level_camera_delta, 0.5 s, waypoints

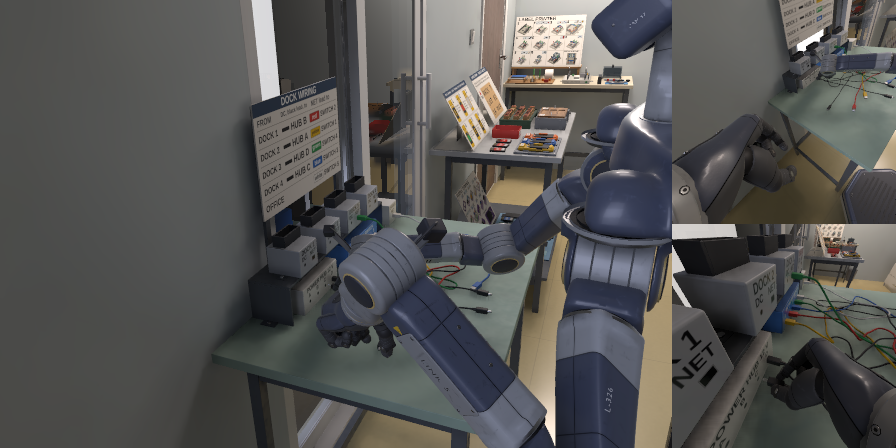R -27 678 1242, -51 82 25, 45 0 89, 2, tips 17 33 125, 17 54 126, 6 45 62, -10 43 55, -22 42 50. L 29 441 637, 29 93 24, 64 0 -77, 14, tips 15 -26 124, 16 -68 126, 6 -43 74, -10 -41 66, -21 -39 59. Base. Camera 714, -2 38 92, 100 6 0

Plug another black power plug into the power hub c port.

R493502504499495499498t502517495i502484494m500500501r499501500l500500500 L500500500500500500500t500500500i500500500m500500500r500500500l500500500 B500500500
